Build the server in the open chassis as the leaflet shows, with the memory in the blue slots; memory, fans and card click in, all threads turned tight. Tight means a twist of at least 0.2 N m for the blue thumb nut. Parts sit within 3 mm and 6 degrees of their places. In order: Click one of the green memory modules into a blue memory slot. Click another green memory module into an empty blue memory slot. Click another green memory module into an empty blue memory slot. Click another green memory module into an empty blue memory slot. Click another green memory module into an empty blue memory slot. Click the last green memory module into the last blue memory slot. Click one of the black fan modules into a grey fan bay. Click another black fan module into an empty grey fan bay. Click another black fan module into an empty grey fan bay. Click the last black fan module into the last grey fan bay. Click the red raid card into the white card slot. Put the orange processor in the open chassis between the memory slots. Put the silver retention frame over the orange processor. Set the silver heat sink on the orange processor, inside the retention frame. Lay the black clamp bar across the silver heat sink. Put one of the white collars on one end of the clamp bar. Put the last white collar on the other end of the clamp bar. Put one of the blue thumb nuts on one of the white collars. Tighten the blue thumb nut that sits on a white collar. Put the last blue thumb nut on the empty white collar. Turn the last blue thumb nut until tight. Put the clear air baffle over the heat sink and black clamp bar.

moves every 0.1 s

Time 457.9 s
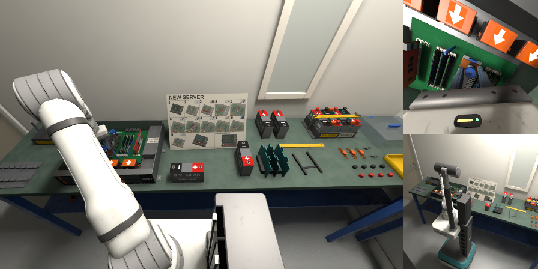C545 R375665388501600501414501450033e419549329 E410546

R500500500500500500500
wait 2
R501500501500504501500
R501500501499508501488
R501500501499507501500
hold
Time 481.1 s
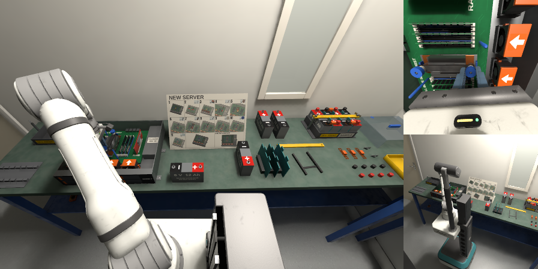C545 R376665388500600500511500401023e419549329 E410546

R500499500500518500500
R500499500500531500500
R500499500500526500500
R500499501500512500500
hold
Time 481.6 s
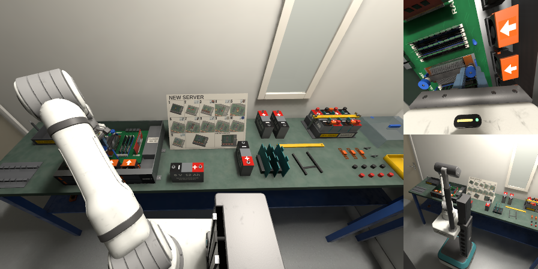C545 R375665388500600500482500402023e419549330 E410546

hold
R500499501500501500511
hold
hold
hold
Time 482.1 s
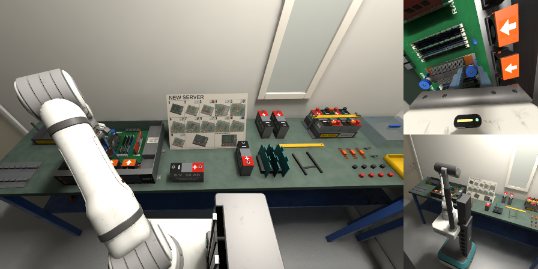C545 R375664388500600500481500402034e419549330 E410546

hold
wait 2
R501486499
R503472499
R513460499500500499500
R526460499
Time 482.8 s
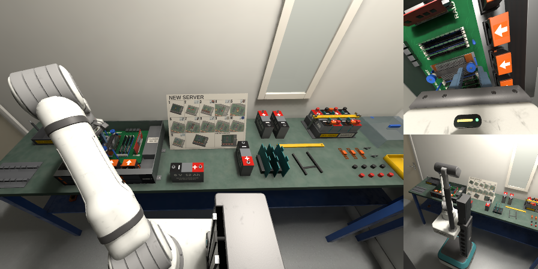C545 R377655388500600500481500402034e422544326 E410546

R541471498
R552486497499499498496
R557496496
R557499497500499498500
R558499497500499498500
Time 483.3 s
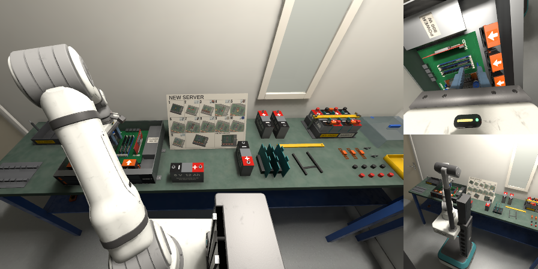C545 R402648386502600500482500402030e436533321 E410546

R558499496500499497500
R557500497500499497500
R557500496
R557500497500499498500
R557500497499499498500
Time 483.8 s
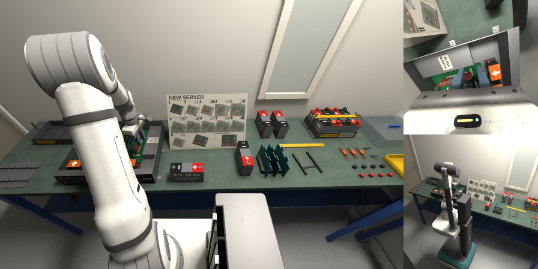C545 R431647384505600500483501401030e449528318 E410546

R557500497499499497500
R557500496
R557499496500499498500
R558499497500499498500
R557500497500499497500
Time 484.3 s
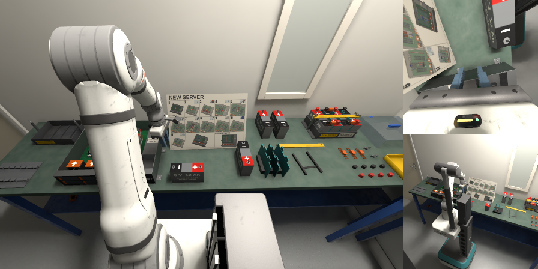C545 R461647382509600499485500401030e461525316 E410546

R556500497500499497500
R551500497
R543499497500499498500
R526500498
R510500499
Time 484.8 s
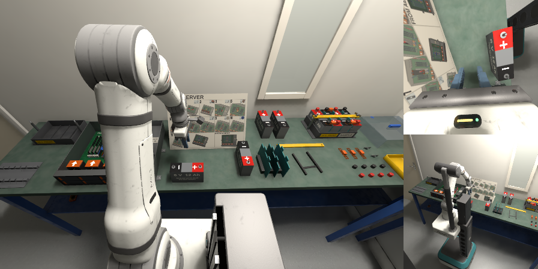C545 R484647381512599499487501401030e470525315 E410546

hold
hold
hold
hold
B498500500
B495500500
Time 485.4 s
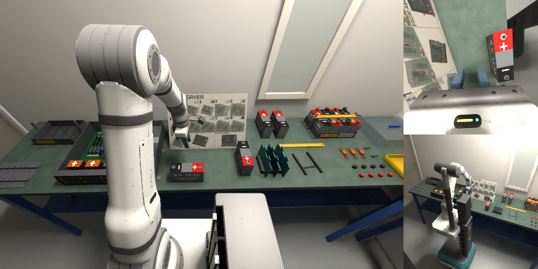C545 R484648381512599499487501401030e470525315 E410546

B492500501
B488500501
B484500502
B480500502
B477500503
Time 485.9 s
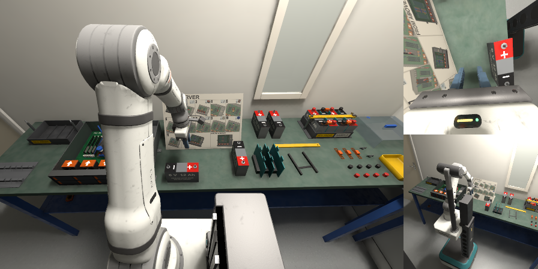C545 R484648381512599499487501401030e470525315 E410546

B474500504
B470500505
B467500506
B464500506
B461499506
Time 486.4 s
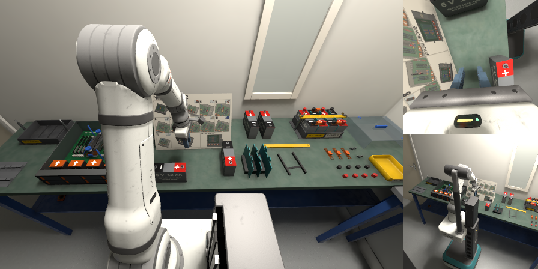C545 R484648381512599499487501401030e470525315 E410546

B458499507
B455499506
B453499505
B451499505
B449499505
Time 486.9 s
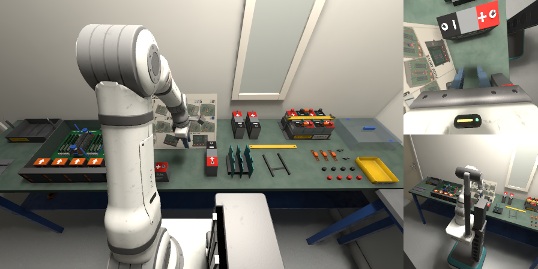C545 R484647381512599499487501401030e470525315 E410546

B446499504
B445499503
B444499503
B443499503
B442498503
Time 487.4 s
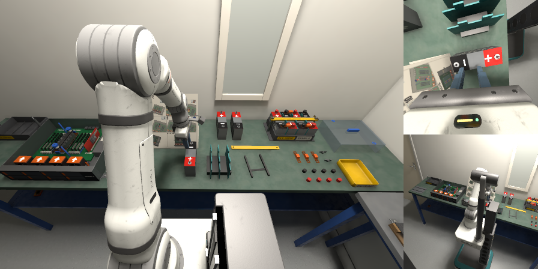C545 R484647381512599499487501401030e470525315 E410546

B441498502
B441498501
B441499500
B441499500
B441499501
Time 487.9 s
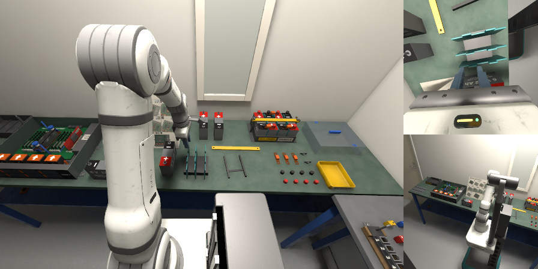C545 R484647381512599499487501401030e470525315 E410546

B442499502
B443499501
B444498501
B445498501
B446498499
